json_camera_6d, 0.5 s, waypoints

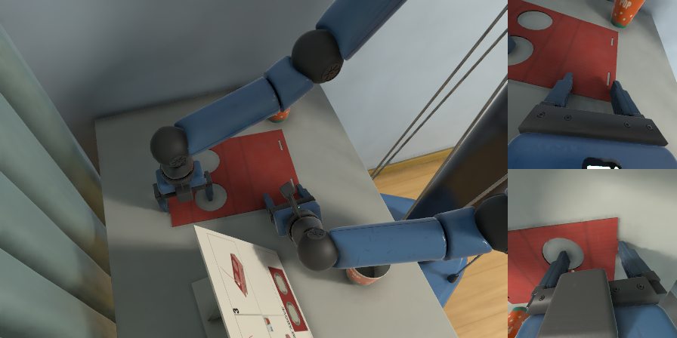R -156 72 909, -1 51 86, -96 24 -15, 94. L 70 63 902, -20 -38 90, 96 -26 11, 70. Base. Camera 818, -1 -54 -84
{"right": {"position": [-0.156, 0.072, 0.909], "rotation": [0.280, 0.828, -0.486, -0.960, 0.235, -0.153], "gripper": 0.094}, "left": {"position": [0.070, 0.063, 0.902], "rotation": [-0.199, -0.888, -0.415, 0.959, -0.264, 0.105], "gripper": 0.070}, "base": [0.000, 0.000, 0.000]}

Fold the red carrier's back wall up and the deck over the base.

{"right": {"position": [-0.154, 0.064, 0.901], "rotation": [0.274, 0.731, -0.625, -0.961, 0.238, -0.142], "gripper": 0.093}, "left": {"position": [0.073, 0.068, 0.913], "rotation": [-0.239, -0.886, -0.397, 0.955, -0.288, 0.067], "gripper": 0.070}, "base": [0.000, 0.000, 0.000]}
